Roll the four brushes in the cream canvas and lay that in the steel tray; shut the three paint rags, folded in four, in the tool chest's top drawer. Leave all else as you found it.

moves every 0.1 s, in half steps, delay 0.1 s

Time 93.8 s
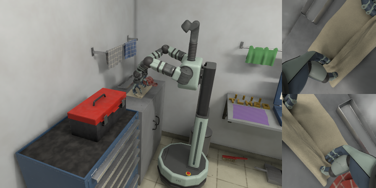C526 R516700714554582480423557528025t513521604i518558606m503558605r490558602e564608732 L498700667554582480577443471024t513479605i517442605m503442605r489442602e517608617

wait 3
R502498499
hold
R503498501 L504500499
hold
hold
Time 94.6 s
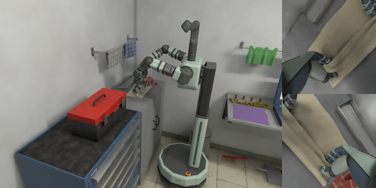C526 R516700714554582480423557528025t513521604i518558606m503558605r490558602e564608732 L498700667554582480577442471024t513479605i517442605m503442605r489442602e517608617

hold
R497496499 L497496499
R494492500 L492492501
R487488505 L486488503
R483484507 L483484505
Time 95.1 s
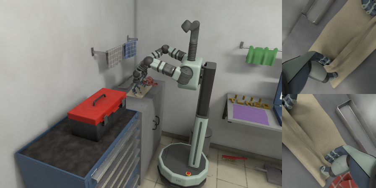C526 R515699715554582480423557528025t513521604i518558606m503558605r490558602e563607731 L497699668554582480577442471024t513479605i517442605m503442605r489442602e517608618

R483482505 L484480504
R486480503 L486480503
R491476504 L490478502
R494474502 L494474500
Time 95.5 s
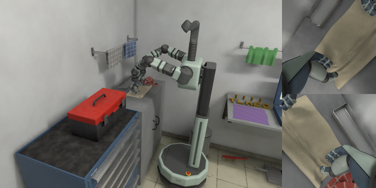C526 R510694716553582480423557528025t513521604i518558606m503558605r490558602e562606728 L493695669554582480577442471024t513479605i517442605m503442605r489442602e519606620

R497480499 L498478501
R499484498 L498484501
L499492498
hold
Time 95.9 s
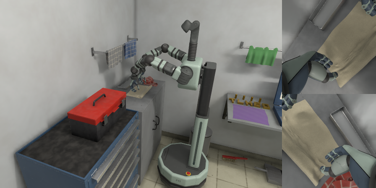C526 R510691717553582480423557528025t513521604i518558606m503558605r490558602e562604728 L492691670554582480577443471024t513479605i517442605m503442605r489442602e520605620

hold
L503498497
hold
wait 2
R508502493 L510502498
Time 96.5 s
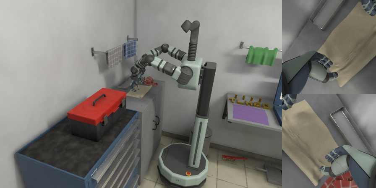C526 R510691717554582480423557528025t513521604i518558606m503558605r490558602e562604728 L492691669554582480577443471024t513479605i517442605m503442605r489442602e520605620

R516504487 L518504497
R525508482 L529508497
R530510478 L537510496
R530512478 L539512496
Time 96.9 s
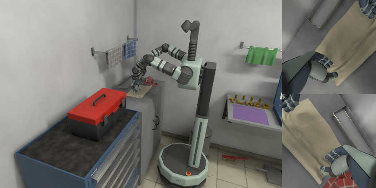C526 R514693713554582480423557528025t513521604i518558606m503558605r490558602e564604730 L497693669554582480577442471024t512479605i517442605m503442605r489442602e519604619

R529512480 L535512495
R526512484 L528514495
R521512488 L524514495
R516512492 L517512495
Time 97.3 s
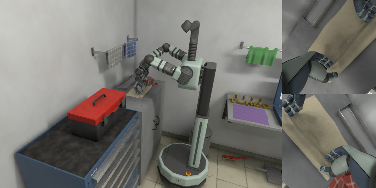C526 R519696710553582480423557528025t513521604i518558606m503558605r490558602e566604732 L504696669554582480577443471024t512479605i517442605m503442605r489442602e518604617

R510510494 L511510496
R507508495 L507510495
R506508498 L505508496
R504506499 L503506497
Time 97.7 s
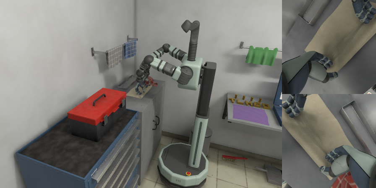C526 R521698710553582480423557528025t513521604i518558606m503558605r490558602e566605733 L505699669554582480577442471024t512479605i517442605m503442605r489442602e518605617

L501504497
R501500497
hold
hold
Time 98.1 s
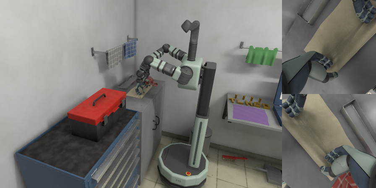C526 R521699710553582480423557528025t513521604i518558606m503558605r490558602e566606733 L505699669554582480577442471024t512479605i517442605m503442605r489442602e518606617

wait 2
R503500497 L503500497
R507502495 L507500495
R509502496e499510503 L509500495
R511500496e502508506 L510500494
R513498495 L512500493
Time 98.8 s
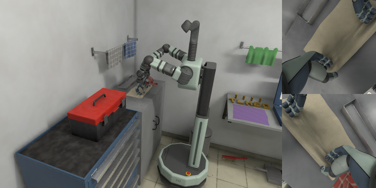C526 R522699709553582480423557528025t513521604i518558606m503557605r490558602e566606734 L506699668554582480577443471023t512479605i517442605m503443605r489442602e518605617

R512498493 L513498495
R512498493 L513498495
R512498493m500501500 L512500493
R513498495 L512500493
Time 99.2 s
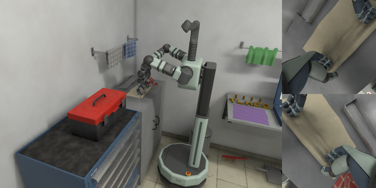C526 R524699708553582480423557528025t513521604i518558606m503557605r490558602e567606735 L508699668554582480577443471023t512479605i517442605m503443605r489442602e517605616

R511500496 L510498494e496506495
R509500495 L509498495
L505500496
Ri500499499
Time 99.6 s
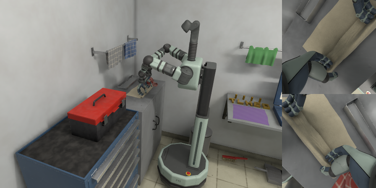C526 R526699708553582480423557528025t513521604i518558606m503558605r490558602e568606736 L510699667554582480577443471023t512479605i517442605m503443605r489442602e517605615

Lm500499501
hold
Ri500501500
Lm500499500
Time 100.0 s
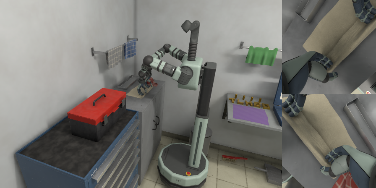C526 R526699708553582480423557528024t513521604i518557605m503558605r490558602e568606736 L510699667554582480577443471023t512479605i517442605m503443606r489442602e517605615

Rm500500501
hold
hold
hold
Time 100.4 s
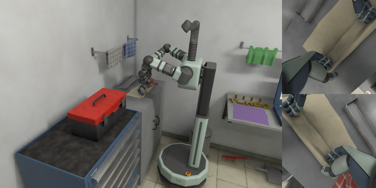C526 R526699708553582480423557528025t513521604i518558605m503557606r490558602e568606736 L510699667554582480577443471024t512479605i517442605m503443605r489442602e517605615

Lm500499500
hold
Rm500501500
R504498499 L505500496
R507498497 L507500495
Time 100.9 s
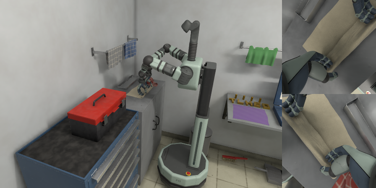C526 R526699708553582480423557528025t513521604i518558605m503557606r490558602e568606736 L510699667554582480577443471024t512479605i517442605m503442605r489442602e517605615

R509498496 L511498496
R510498494 L513498495
R510498494i500500501 L512498493
R510498494 L512500493
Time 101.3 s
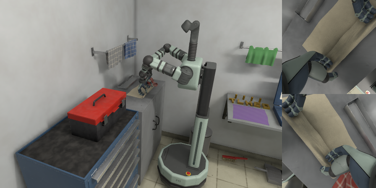C526 R527699707553582480423557528025t513521604i518558605m503558606r490558602e569606736 L512699666554582480577443471024t512479605i517442605m503442605r489442602e517605614

R509500496 L510500494
R507500497 L507500495
hold
hold
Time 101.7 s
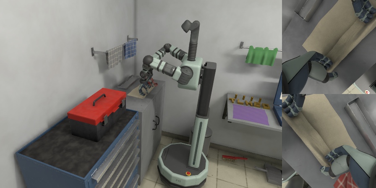C526 R529699707553582480423557528025t513521604i518558606m503558606r490558602e569605737 L513699665554582480577443471024t512479605i517442605m503442605r489442602e516604613

R501498497 L501498497
R501494497t500497500i500503499m500503499r500503500 L501494497t500503500i500497500m500497500r500497500
R499488498i500504499 L499488498m500496500
R494482500t500498500i500503500m500502500 L496482500501500502500m500498500
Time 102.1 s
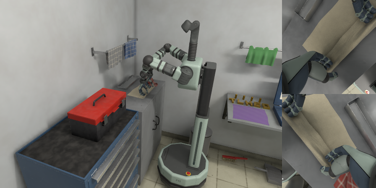C526 R529699707553582480423557528026t513520604i518558606m503559605r490558602e569605737 L513699665554582480577442471025t512479605i517442605m503441605r489441602e516604613

R491478504501500504500 L490478502501500504500
R483480507504500509500 L481480505504500509500
R476482511505500513500i500499500 L473482508507500512500
R468484517509500518500 L467484509509500518500
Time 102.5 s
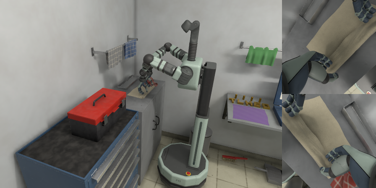C526 R525695708550585481421553529030t513518604i518561605m503561605r490561602e570602737 L510695667550585481579447470030t512482605i517439605m503439605r489439602e517601613

R465486520511500522500 L461486509509500522500
R463488521509500524500 L459488510509500524500
R462488519508500525500 L458490512510500526500
R461492522509500524500e505508509 L456492515510500526500
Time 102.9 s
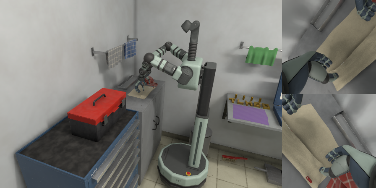C526 R518693712538592486414540532030t513518604i518561605m503561605r490561602e572601737 L502693669538592486586460468030t512482605i517439605m503439605r489439602e518599612

R461496522510500526500 L456496513509500524500
R459504522509500524500 L454504514509500524500
R457510521509502524500 L452510514509500524500
R455514522510500526500 L448514516509500524500
